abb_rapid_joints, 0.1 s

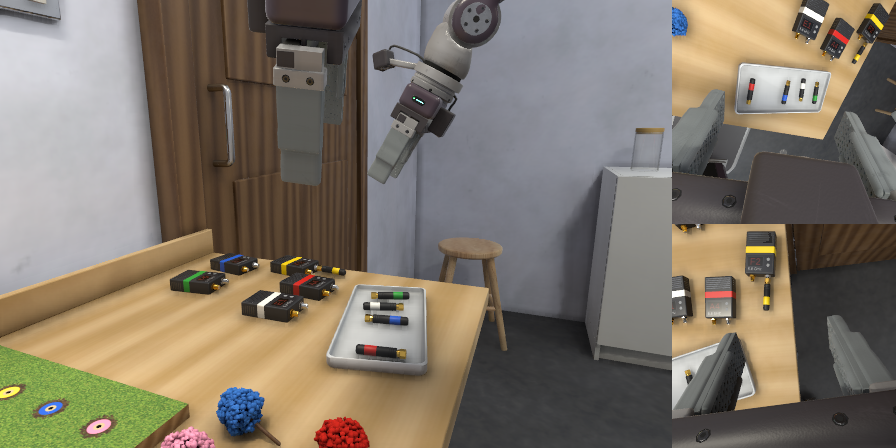R joints -6 21 71 58 165 -1 17, 549 -139 164, 49 5 -87, 8 -100 -1, 69. L joints 7 22 51 73 48 32 -33, 514 160 221, 24 -36 -90, 21 -88 41, 94. Torso joints 823. Camera 350 485 228, 40 -89 -22, -91 -41 -1
T_ROB_R: MoveAbsJ [-5.9,20.7,70.9,58.3,164.6,-0.6,17.0], vmax, fine, tool0;
T_ROB_R: g_MoveTo 68.9;
T_ROB_L: MoveAbsJ [7.4,21.9,50.9,73.2,48.5,31.6,-33.5], vmax, fine, tool0;
T_ROB_L: g_MoveTo 94.0;
Set_torso [823.3];

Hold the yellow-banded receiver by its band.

T_ROB_R: MoveAbsJ [-9.7,29.5,78.7,32.7,149.6,-8.0,36.8], vmax, fine, tool0;
T_ROB_R: g_MoveTo 64.9;
T_ROB_L: MoveAbsJ [7.6,20.7,52.8,71.0,46.9,32.9,-58.3], vmax, fine, tool0;
Set_torso [819.2];
